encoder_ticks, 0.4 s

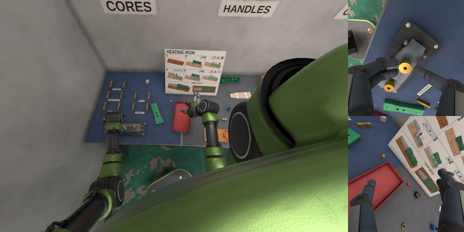R joints 28 -17 112 30 -78 18, 481 -350 151, 78 -25 -58, 19 -77 60, 126, tips 0 -75 146, 12 74 147, -12 74 147. L joints -18 12 73 -13 -49 -159, 576 78 50, -4 0 -100, 100 -4 -4, 28, tips 0 23 130, 12 -22 131, -12 -22 131. Torso joints 750. Base. Head -28 63. Camera 88 -31 945, 39 -21 -89, -48 -88 0
2368,1855,3321,2391,1156,2249,126,0,-75,146,12,74,147,-12,74,147,1844,2189,2876,1905,1488,237,28,0,23,130,12,-22,131,-12,-22,131,750,0,0,2048,1724,2767

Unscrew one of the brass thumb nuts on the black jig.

2369,1854,3321,2391,1156,2249,126,0,-75,146,12,74,147,-12,74,147,1842,2190,2871,1899,1489,248,17,0,17,130,12,-17,131,-12,-17,131,750,0,0,2048,1724,2767
